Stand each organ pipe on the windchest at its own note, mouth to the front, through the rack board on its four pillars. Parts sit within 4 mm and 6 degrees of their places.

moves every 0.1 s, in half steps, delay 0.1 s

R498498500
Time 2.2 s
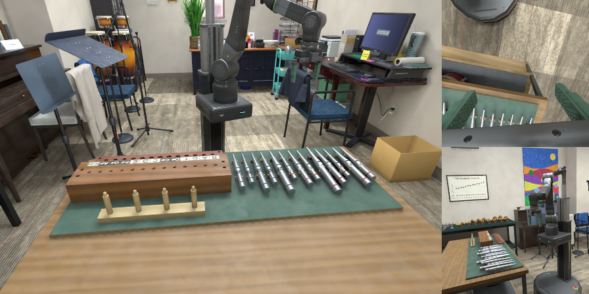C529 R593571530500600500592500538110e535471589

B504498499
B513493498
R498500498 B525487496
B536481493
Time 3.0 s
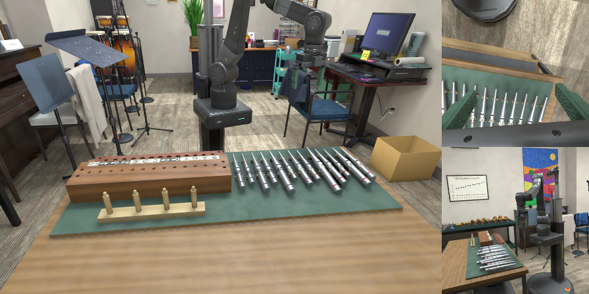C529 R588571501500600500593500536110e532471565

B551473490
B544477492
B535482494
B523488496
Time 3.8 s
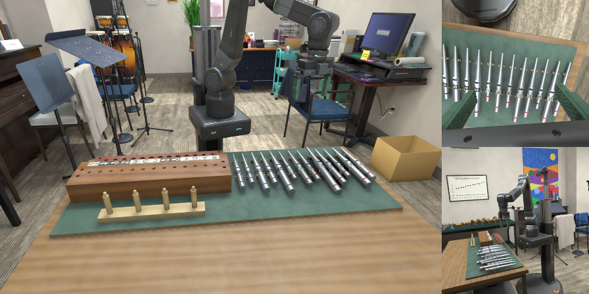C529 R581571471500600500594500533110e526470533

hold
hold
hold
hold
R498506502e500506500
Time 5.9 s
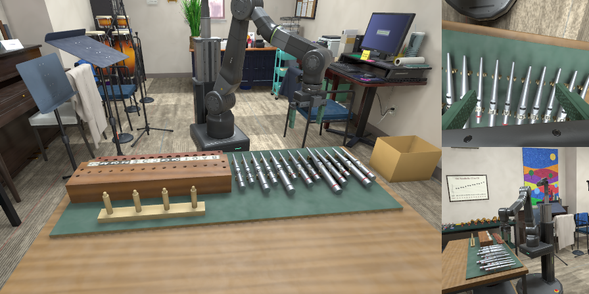C529 R581598470500600500594500533110e526498533

hold
R484498494500500500460
R464494487500502500460
R438488475500504500460
R418486467500506500500
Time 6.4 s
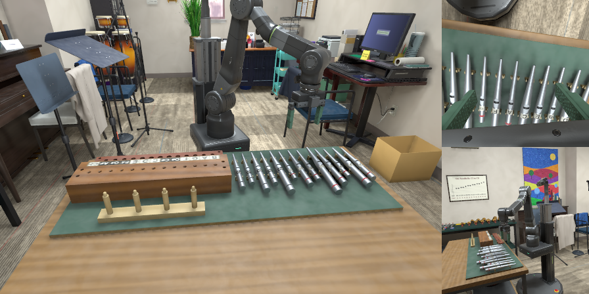C529 R578598469500600500595500532110e525498533

R403484461500506500500
R397484459500506500500
R397484459500506502460
R397484459498506502461
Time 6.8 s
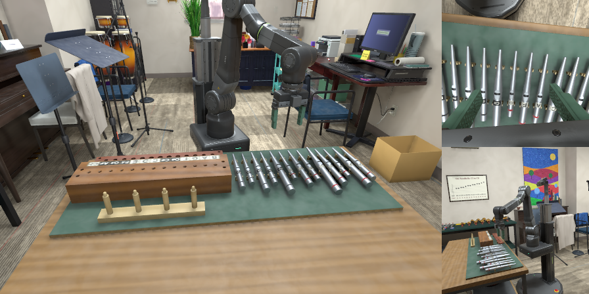C529 R559595461501600501596499528083e517496533

R397484457498506502500
R397482457500506500500
R397482457500506500500
R397484459500506502500
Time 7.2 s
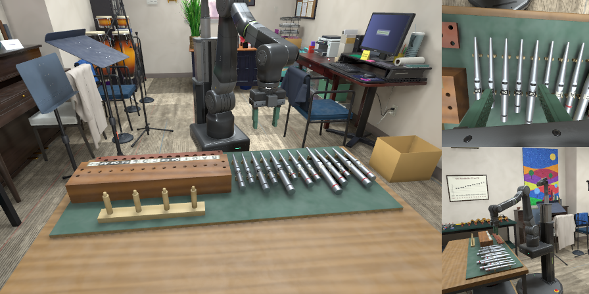C529 R537592452501600500597499524051e511495532

R397484459498506502500
R397484457498506502500
R397484459500506502500
R399484457500506502500
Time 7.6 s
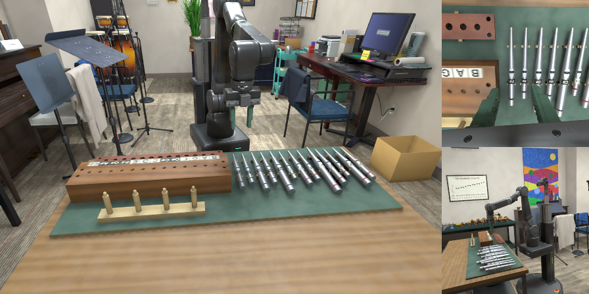C529 R515588443501600500598499520044e507496529

R399484457500506502500
R399482459500506502500
R401484461500506500500
R409486463498506500500
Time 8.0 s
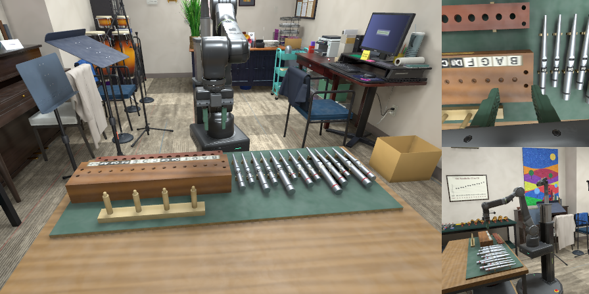C529 R493585434500600501599500515044e502498521

R432488473
R456492483500504502500
R480494494
R494498500
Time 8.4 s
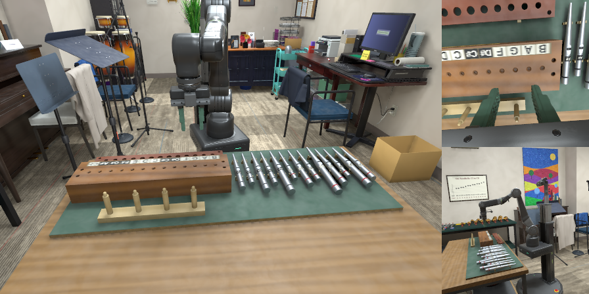C529 R478582428501600500599499512044e498500515

hold
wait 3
R502498502
R502496504
hold
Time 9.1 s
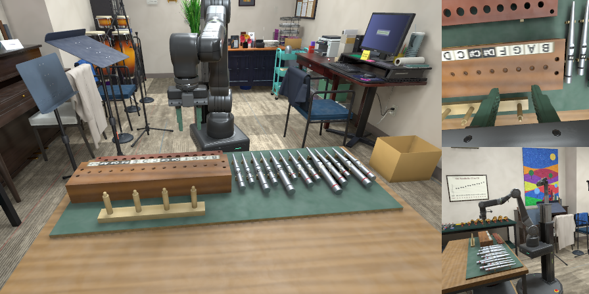C529 R477582427500600501599500511044e498500514

hold
hold
R502508492
R504520480
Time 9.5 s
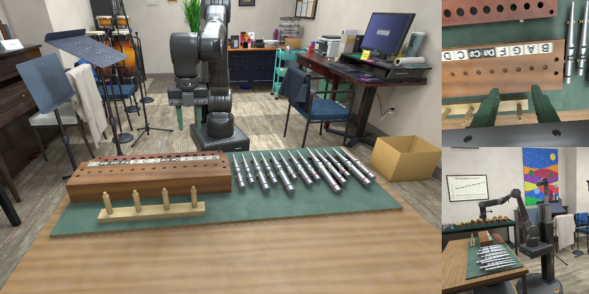C529 R477582428500600500599500511044e498500515

R505536462
R507548448
R509558436498500500500
R509562430
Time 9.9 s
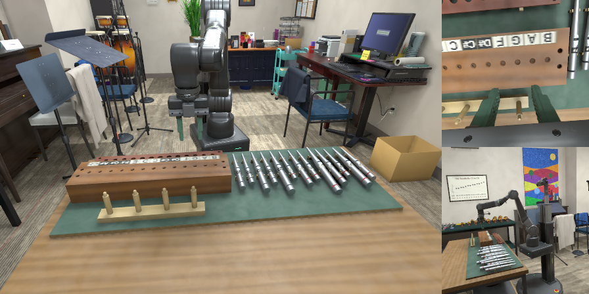C529 R478589420500600501599500511044e498504506

R509562430
R509562430
R509562432
R507562436
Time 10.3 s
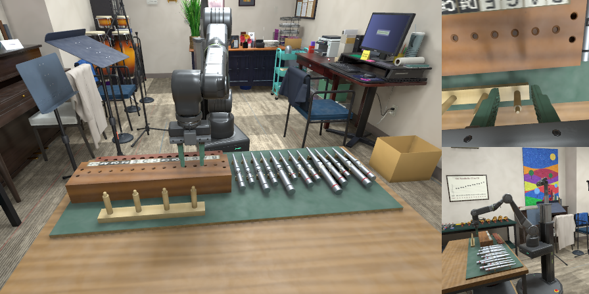C529 R480603404500600500599500511044e498513490

R507560450
R506554466
R504544480
R502532490
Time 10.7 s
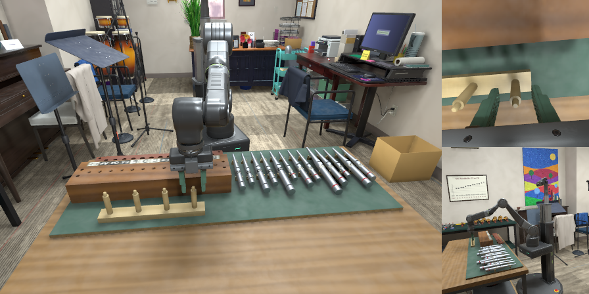C529 R482616393500600500599500511044e499524478

R502516498
hold
hold
R500498502500502500463
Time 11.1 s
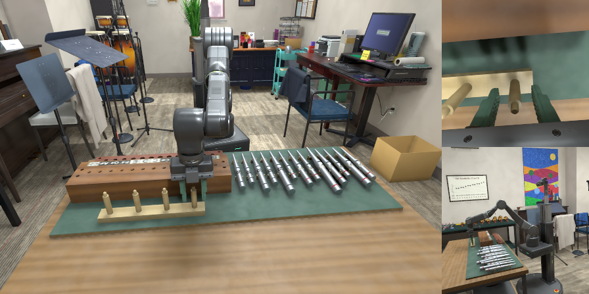C529 R482621391500600500599500511044e499526475

hold
hold
hold
hold
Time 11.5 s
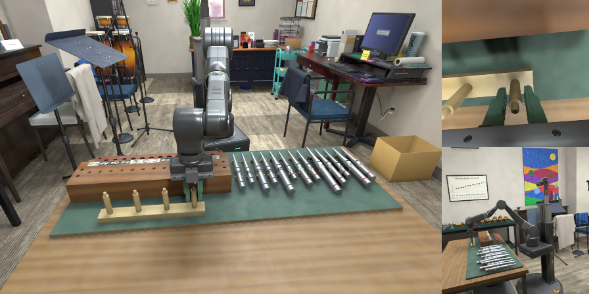C529 R482621391500600500599500510015e499526475

hold
R502496502
R502484502
R502470504
R502450514
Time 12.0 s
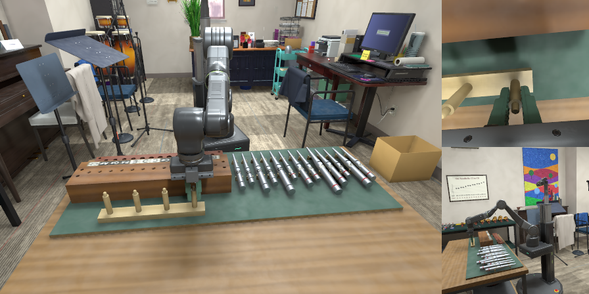C529 R482620391500600500599500510015e499526476

R504434524
R509424538
R515424550
R527444566
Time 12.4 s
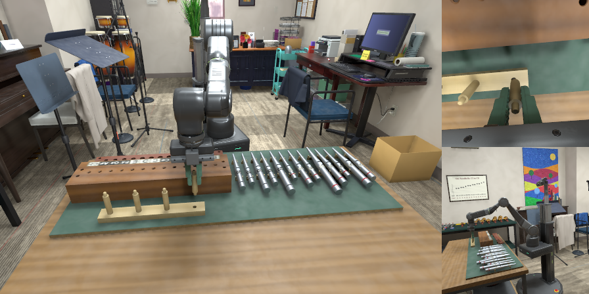C529 R483607396500600500599500510015e499519482

R537468575
R545488581
R549496585
R551500589
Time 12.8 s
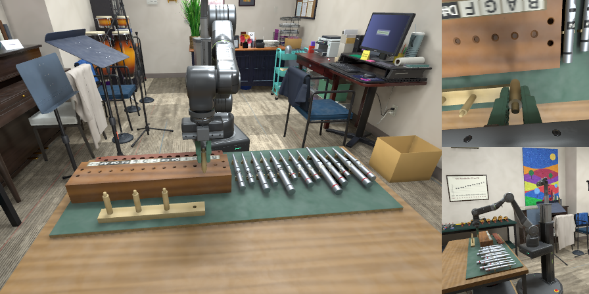C529 R490599410500600500599500510015e502508497

R549500587
R543502575
R535504560
R523514540
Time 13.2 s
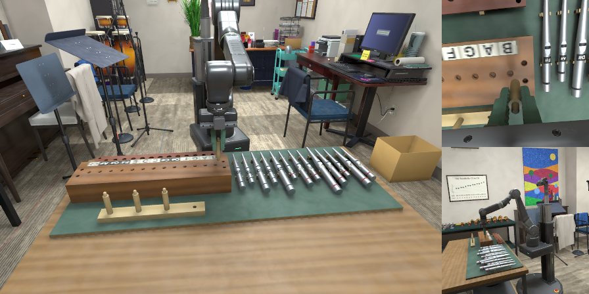C529 R500600428500600499599500510015e505501512

R510520520
R502516508500500500500
hold
hold
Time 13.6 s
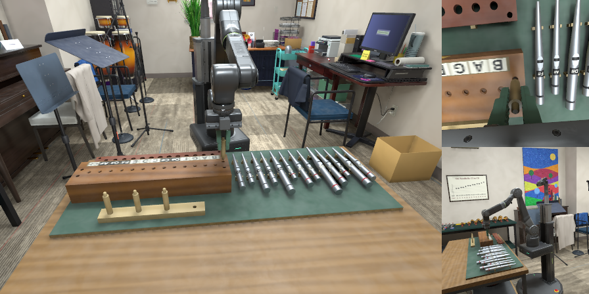C529 R503603433500600500599500510015e506500515

hold
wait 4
R498508500
R498516500
R500520502
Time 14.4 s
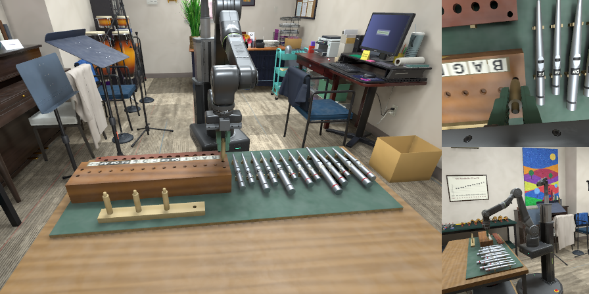C529 R503604433500600500599500510015e506500514

R500518502500500500529
R500512502
R500504502
hold
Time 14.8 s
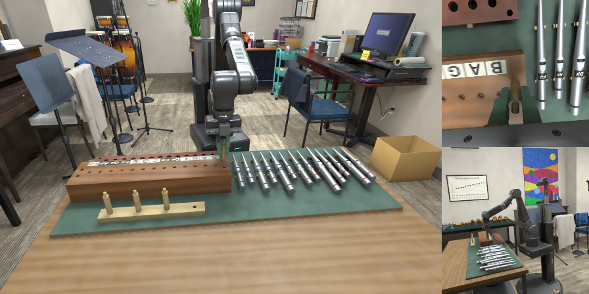C529 R503608433500600500599500510015e506501512

hold
hold
R500496502
R500484502
